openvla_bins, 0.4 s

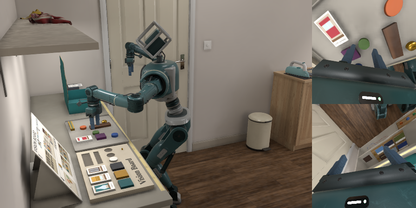R -199 -255 2470, 2 94 33, -7 33 -94, 110. L -359 124 1818, 2 95 32, 31 -31 90, 50. Base. Camera 767, -2 -94 -33

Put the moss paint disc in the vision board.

128 128 128 128 128 128 255 128 134 130 130 130 128 116 128 128 128
